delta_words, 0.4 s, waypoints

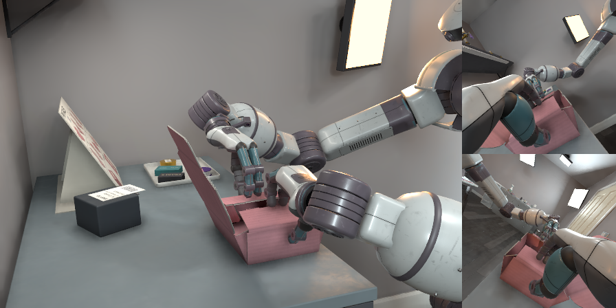R 20 344 1121, 12 93 -35, 34 -37 -86, 52, tips 21 22 153, 30 94 154, 6 95 154. L 89 343 934, -21 77 60, 24 64 -73, 63, tips 22 -14 153, 30 -97 155, 6 -99 155. Base. Camera 1283, -1 22 97, 100 5 0

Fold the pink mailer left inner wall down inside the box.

R down 10 near 2 tipaway 1 open 3t500500500i500500501m499506503 L down 7 away 3 tipnear 12 tipright 4 close 22t500493500i500505500m500506499 B500500500
